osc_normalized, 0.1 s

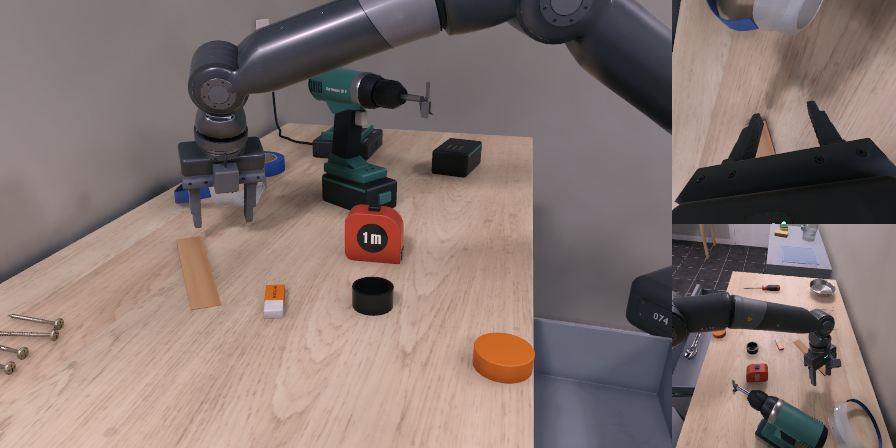R 708 -391 936, -5 -36 -93, -99 16 -1, 64. Camera 928 396 1244, -43 -82 -38, -89 46 -1

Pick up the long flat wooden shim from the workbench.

[0.023, 0.004, 0.003, 0.000, 0.000, 0.000, -0.16]
